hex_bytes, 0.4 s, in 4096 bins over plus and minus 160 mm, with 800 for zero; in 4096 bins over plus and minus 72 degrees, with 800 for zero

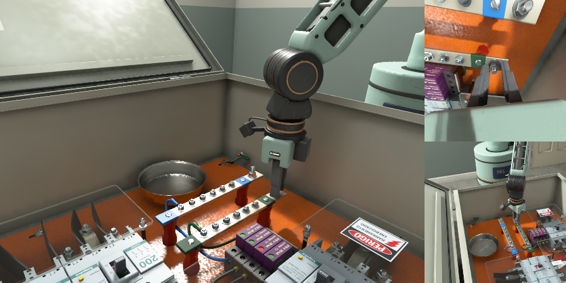R 130 311 475, 0 100 0, 49 0 87, 19. Camera 1005, 1 39 92, 100 -2 0

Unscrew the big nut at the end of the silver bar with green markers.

8247ED7F97FF7FF911E53
